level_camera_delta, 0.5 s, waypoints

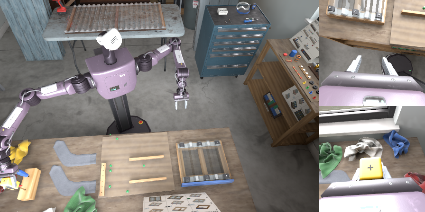R -849 1182 252, 8 74 -67, -99 0 -12, 42. L 185 1199 835, 6 93 -37, -99 1 -13, 62. Base. Camera 1404, 1 82 58, 100 -2 0

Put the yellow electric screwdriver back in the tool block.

R498554499502500500491 L498500496500500500500 B500500500
